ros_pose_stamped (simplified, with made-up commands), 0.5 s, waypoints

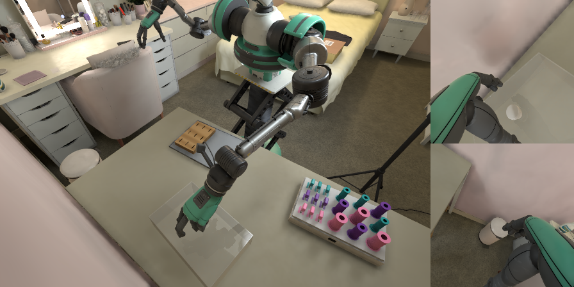R 382 -404 306, 0 0 -100, 100 0 0, 96, tips 15 -12 123, 21 106 124, 4 106 125, -13 107 122, -28 104 102. L 707 405 134, -2 0 -100, -100 1 2, 96, tips 15 12 123, 23 -105 124, 7 -105 125, -10 -41 66, -21 -39 60. Base. Camera 823 643 719, -42 -54 -73, -78 63 -2
right_pose: {position: {x: 0.3823, y: -0.4042, z: 0.3065}, orientation: {x: -0.707, y: -0.707, z: 0.000, w: 0.000}}
right_gripper: {position: 0.0960}
right_thumb: {thumb_x: 0.0149, thumb_y: -0.0120, thumb_z: 0.1231}
right_index: {index_x: 0.0211, index_y: 0.1056, index_z: 0.1242}
right_middle: {middle_x: 0.0039, middle_y: 0.1063, middle_z: 0.1253}
right_ring: {ring_x: -0.0125, ring_y: 0.1067, ring_z: 0.1216}
right_little: {little_x: -0.0281, little_y: 0.1044, little_z: 0.1022}
left_pose: {position: {x: 0.7067, y: 0.4055, z: 0.1341}, orientation: {x: 0.703, y: -0.712, z: -0.005, w: 0.007}}
left_gripper: {position: 0.0960}
left_thumb: {thumb_x: 0.0154, thumb_y: 0.0124, thumb_z: 0.1229}
left_index: {index_x: 0.0234, index_y: -0.1050, index_z: 0.1240}
left_middle: {middle_x: 0.0065, middle_y: -0.1050, middle_z: 0.1252}
left_ring: {ring_x: -0.0098, ring_y: -0.0405, ring_z: 0.0663}
left_little: {little_x: -0.0211, little_y: -0.0390, little_z: 0.0596}
base: {forward: 0.0000, left: 0.0000, turn_left: 0.000}

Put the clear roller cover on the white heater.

right_pose: {position: {x: 0.3823, y: -0.4044, z: 0.3064}, orientation: {x: -0.707, y: -0.707, z: 0.000, w: 0.000}}
left_pose: {position: {x: 0.7120, y: 0.4042, z: 0.1024}, orientation: {x: 0.702, y: -0.712, z: -0.005, w: 0.007}}
left_gripper: {position: 0.0620}
left_thumb: {thumb_x: 0.0150, thumb_y: -0.0089, thumb_z: 0.1241}
left_index: {index_x: 0.0233, index_y: -0.0811, index_z: 0.1250}
left_middle: {middle_x: 0.0065, middle_y: -0.0840, middle_z: 0.1252}
left_ring: {ring_x: -0.0099, ring_y: -0.0407, ring_z: 0.0661}
left_little: {little_x: -0.0213, little_y: -0.0395, little_z: 0.0593}
